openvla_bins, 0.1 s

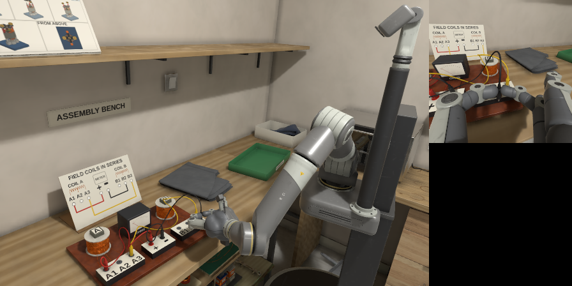R -46 253 1097, -54 -5 84, 84 -14 53, 4, tips 0 -17 157, 30 101 174, 0 10 161, -30 94 177. Base. Camera 743, 5 -93 -36

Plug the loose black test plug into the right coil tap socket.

123 127 132 128 129 128 0 128 128 128 128 128 128 128 128 128 128 128 128 128 128 128
